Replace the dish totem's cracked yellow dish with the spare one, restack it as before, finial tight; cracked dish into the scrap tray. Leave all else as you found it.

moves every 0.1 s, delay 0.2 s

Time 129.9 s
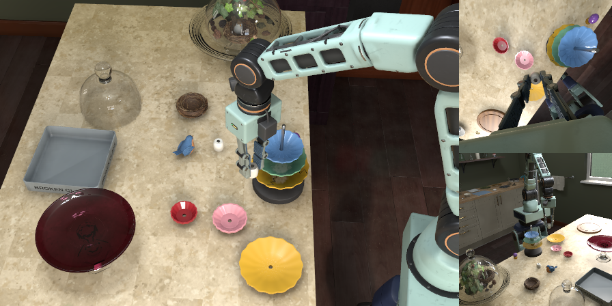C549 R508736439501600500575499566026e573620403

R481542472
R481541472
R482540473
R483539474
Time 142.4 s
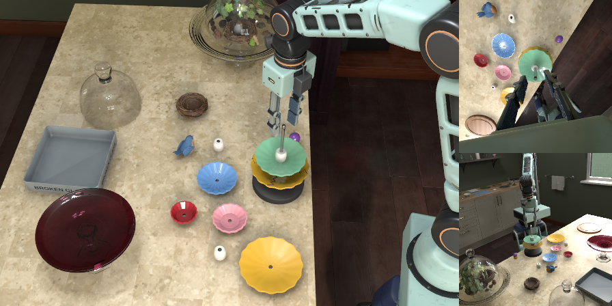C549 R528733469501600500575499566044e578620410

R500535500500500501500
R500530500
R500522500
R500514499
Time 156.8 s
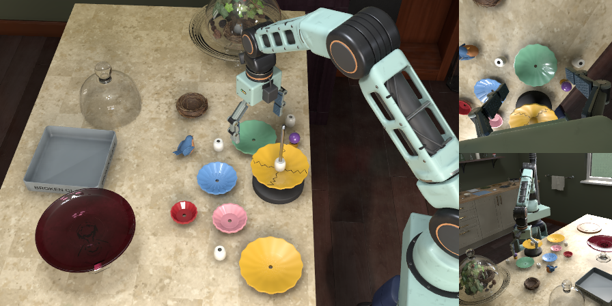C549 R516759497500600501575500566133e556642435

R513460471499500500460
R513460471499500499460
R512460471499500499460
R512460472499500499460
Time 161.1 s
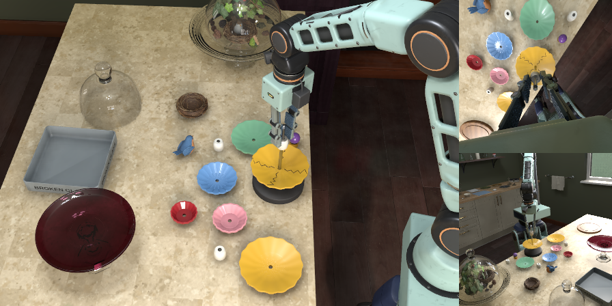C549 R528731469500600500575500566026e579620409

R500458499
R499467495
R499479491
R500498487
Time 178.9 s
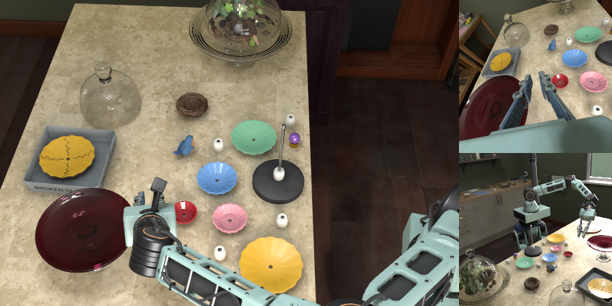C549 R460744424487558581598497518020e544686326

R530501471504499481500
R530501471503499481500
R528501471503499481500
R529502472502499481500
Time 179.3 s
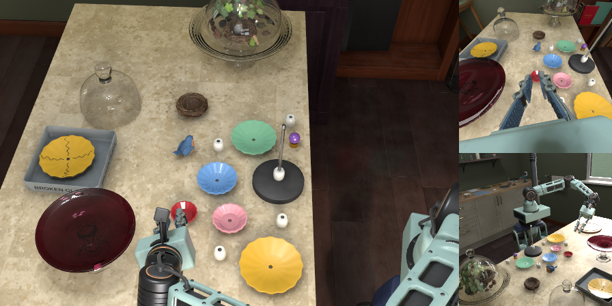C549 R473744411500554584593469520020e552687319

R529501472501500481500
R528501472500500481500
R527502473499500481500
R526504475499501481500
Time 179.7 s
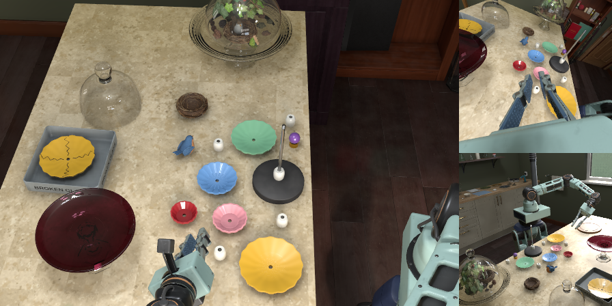C549 R486744399513550586580444521020e558686315

R524506477498501481500e500503499
R521510479497501481500
R518514482497501481500
R515518486496501481500
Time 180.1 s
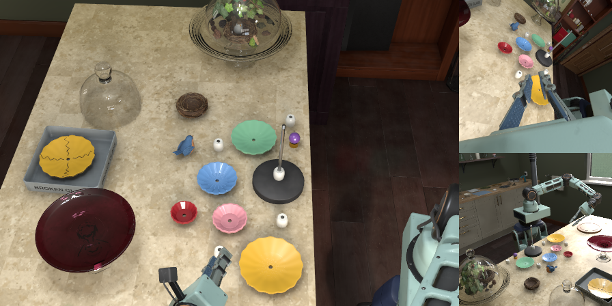C549 R498747388529545584558422522020e559686314

R513521488495501482500
R510524491495502483500
R508525493494502483500
R505524496494501486500
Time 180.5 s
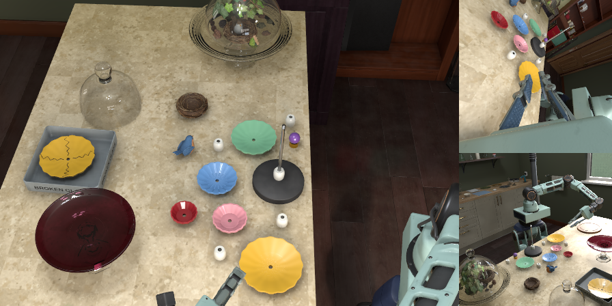C549 R503757383542541581535410527020e554690317

R503520498495501490500
R501515499497501493500
R500510500498501495500
R500505500
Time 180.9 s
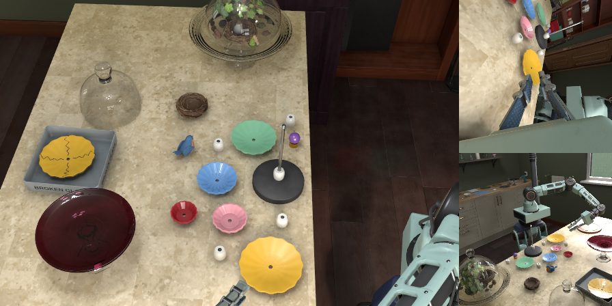C549 R504764382548539578523408532020e547695321

hold
R500500500499500500500
hold
hold
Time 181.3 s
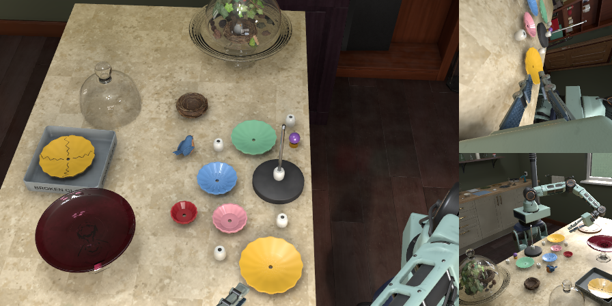C549 R504765382550539577521408533020e546696322

R502507503
R505515506
R508522508e502514497
R509525510
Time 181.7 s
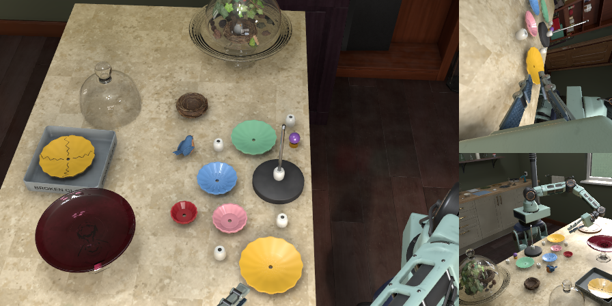C549 R506770384550539577521408533020e546697322

R509519511
R509511513
R510505514
R510502514
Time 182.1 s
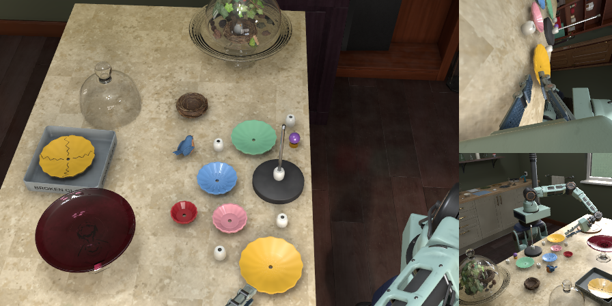C549 R509777388550539577521408533019e546701321

R508500513
R507500511
R504500506
hold
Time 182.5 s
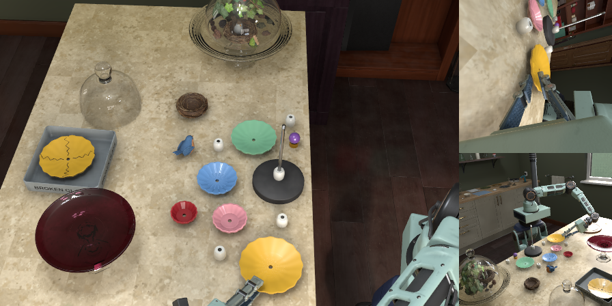C549 R513777394550539577521408533019e547700321

hold
R500500501501500500481
hold
hold
hold
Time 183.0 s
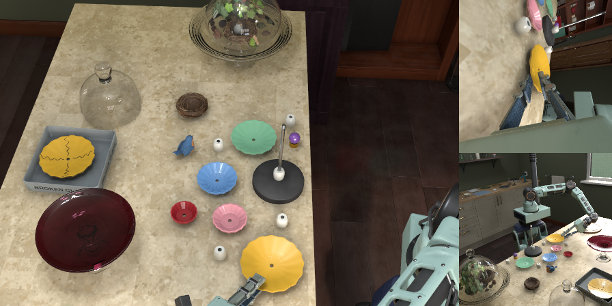C549 R513777394550539578521408533011e547700321

hold
hold
hold
hold
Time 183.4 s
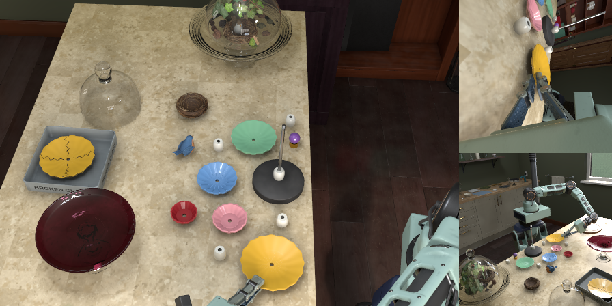C549 R513777395550539577521408533006e547700321

R500494500500500500500
R500487500
R500478500
R500471500501501499500
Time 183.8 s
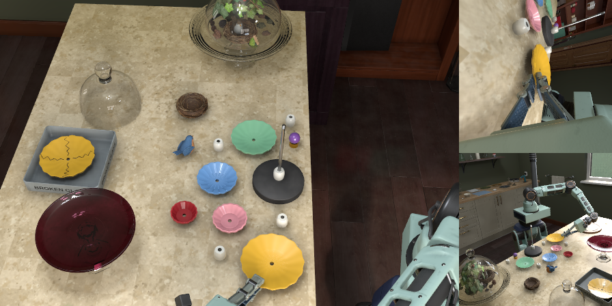C549 R513775395550540577521408533006e548697320

R501464500501502499500e504479500
R501457503501503499500e506477500
R501454507e505475502
R501452513501503500500e504473505
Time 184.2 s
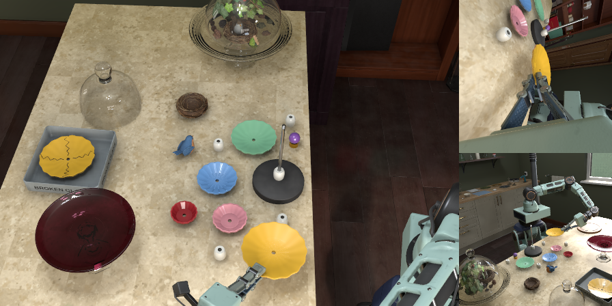C549 R513759395551539576522408533006e550688320

R502454521501503500500e500474509
R502457529501503499500e497477511
R503463535501503499500e494481513
R503469540501503499500e491484515
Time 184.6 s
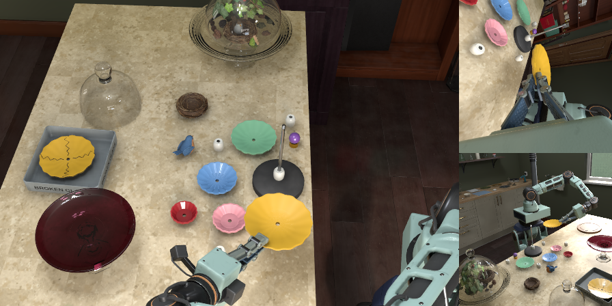C549 R514739404554540574523408532006e550676324

R504475544501502499500e489488516
R504479547501502499500e487491518
R504482548501502500500e485493520
R503483547501502500500e485493521
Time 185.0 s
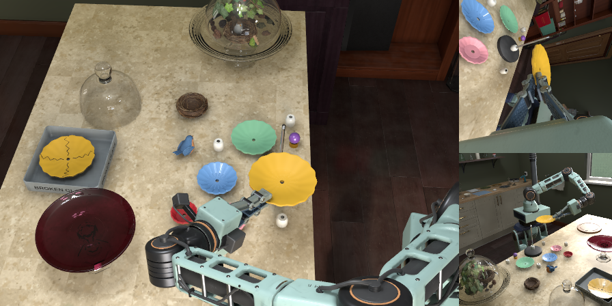C549 R515728423558539572524408531006e546669332

R504482548501502500500e484494522
R504483547501502500500e484495523
R503485541501502499500e486496522
R503489535e488498520
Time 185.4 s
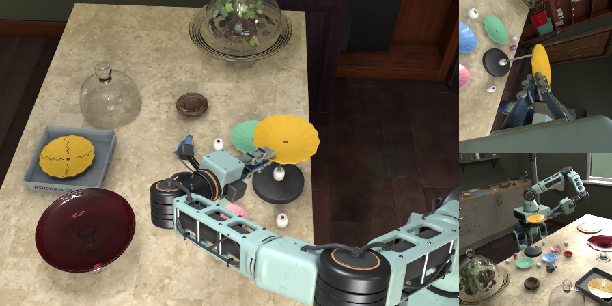C549 R517720444560539569526408530006e539666342

R502498526501501500500e490502515
R501506518e490506511
R500510510e492508505
R500511504500501499500e495508502
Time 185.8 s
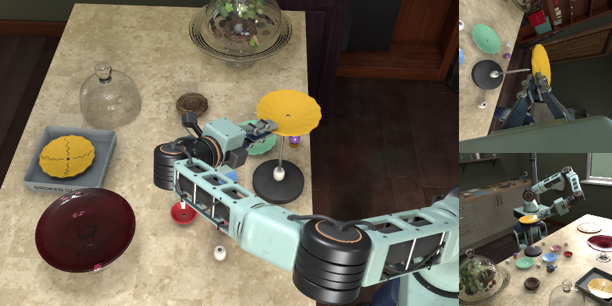C549 R518719457562539568526408529006e534666349

Re497505501
R500501500
hold
hold
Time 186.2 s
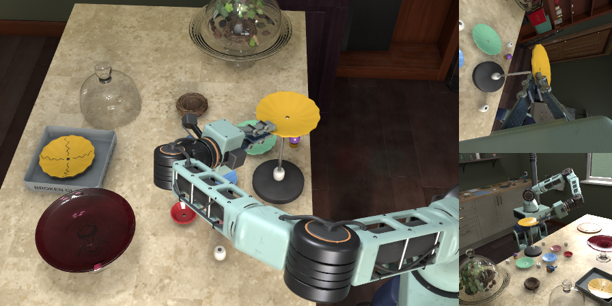C549 R518722458563539568526408529006e532668350

hold
R500500499
R499501498501500500500
R498501496502500499500
R497501495
R497501495
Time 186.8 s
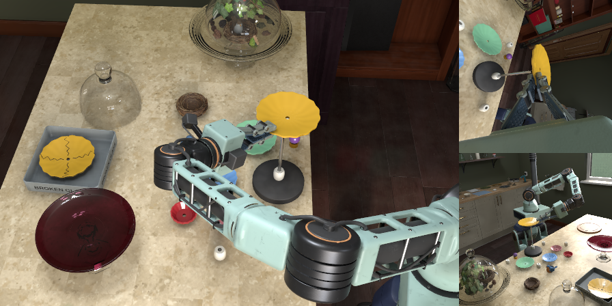C549 R517722457563538568526408528006e532669350

R498501495501500499500
R498501495
R498503497
R499504499499500501500
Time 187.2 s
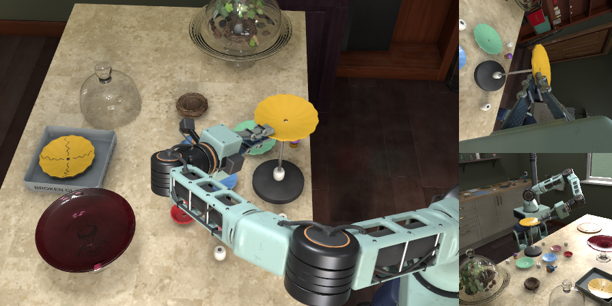C549 R517723455563537568525407527006e532670349

R500504500
R500503500
R500503500500500500500
R500503500
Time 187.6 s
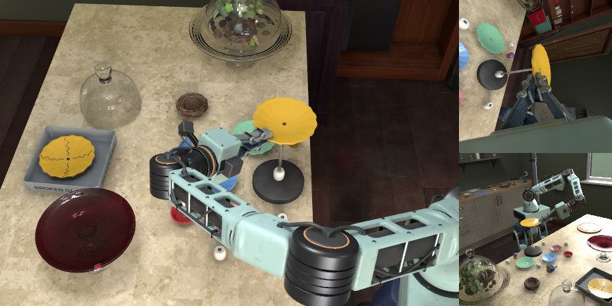C549 R516724454563538568526408528006e532670349

R500499500500500500500
hold
hold
hold
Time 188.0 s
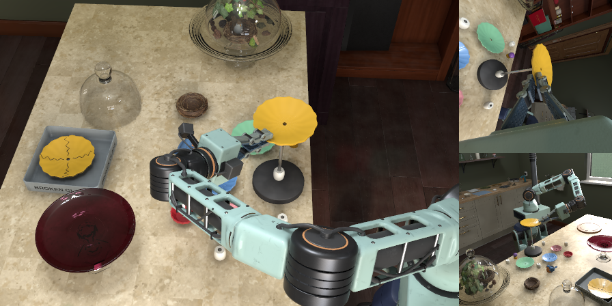C549 R516725454563538568526408528006e532670349

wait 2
R500500500
R499501500
R498501500
R499500499500500500500
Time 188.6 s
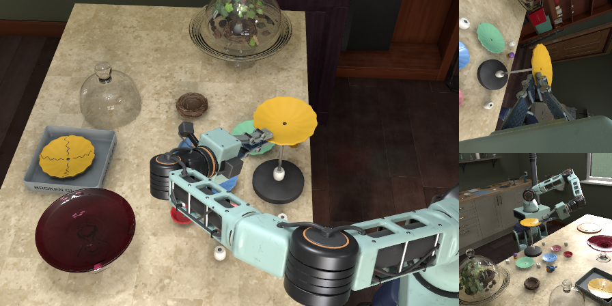C549 R516725454563539568526408528006e532670349

R500500498
R502500498
R503500499
R503500501
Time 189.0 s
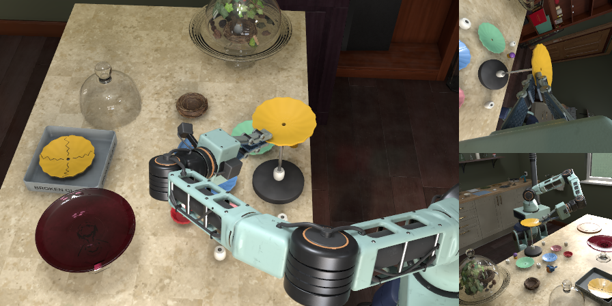C549 R516725454563538568526408528006e532670349

R501500503
R499500503
R498500502
R499500500
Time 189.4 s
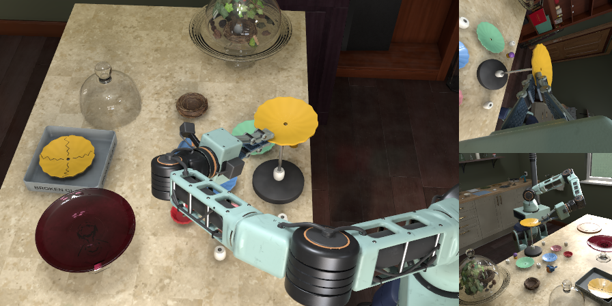C549 R516725455563539568526408528006e532670349

R500500498
hold
hold
R500500499
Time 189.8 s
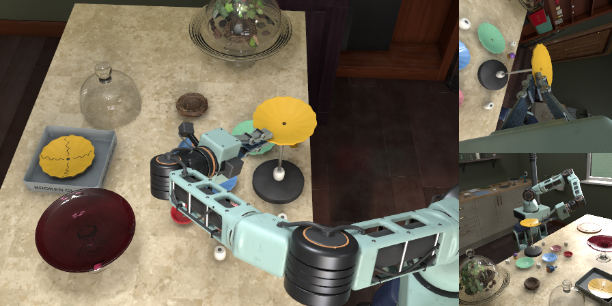C549 R516725454562539568526408528006e532670349

hold
hold
hold
hold
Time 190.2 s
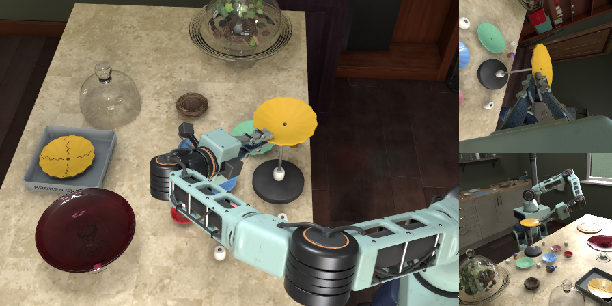C549 R516725454563538568526408528006e532670349

R499501500
R499502500
R500503500
R500499500500500500500
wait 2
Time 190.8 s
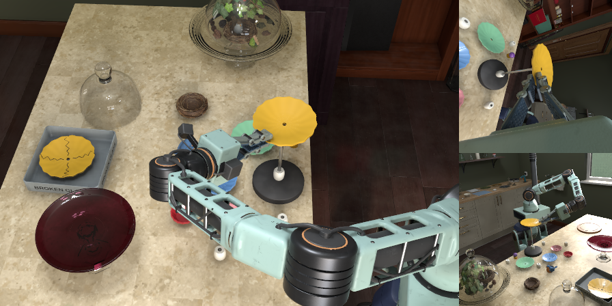C549 R516725454563538568526407528006e531671349

hold
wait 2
R500500500
R499501499
R499501498500499500500
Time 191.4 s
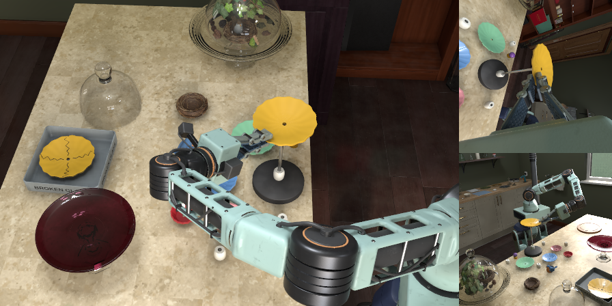C549 R516725454563539568526408528006e532670349

R501501499
R503500500
R502500501
R501500503
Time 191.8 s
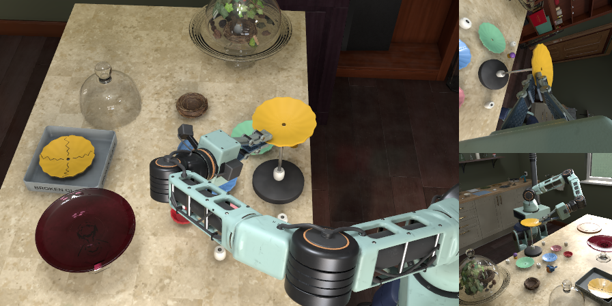C549 R516725454562538568526408528006e532670348

R499501503
R498501502
R497501500
R498500499
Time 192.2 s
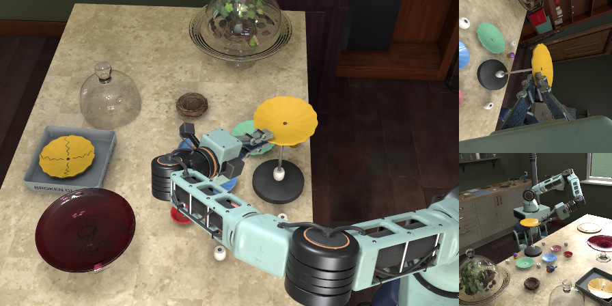C549 R516725455562539568526408528006e531670349

R500499498
R501499498
hold
hold
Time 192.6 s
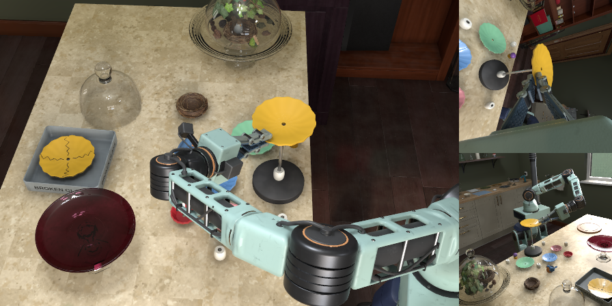C549 R516726455562539568526408529006e532670349

hold
R500499499
R500499500
R500500500
R500502500
R500503500
